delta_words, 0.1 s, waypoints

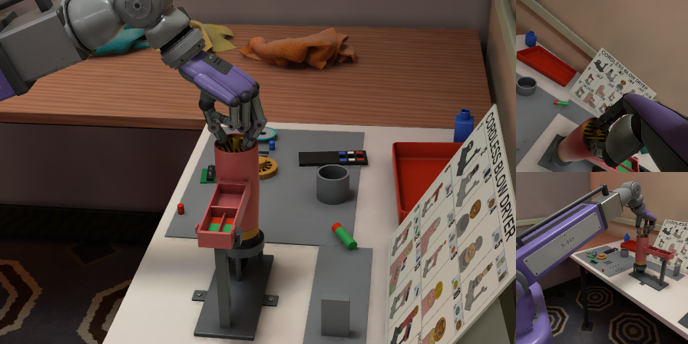R -53 557 1098, 0 100 0, 96 0 -27, 22, tips 15 30 122, 24 65 123, 6 69 125, -9 32 78, -18 33 70. Base. Camera 795, -2 49 87, 100 4 0

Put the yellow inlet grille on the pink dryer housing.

R right 0 tipaway 0 close 1t500500500i500500500m500497499r500500499l500500500 B500500501
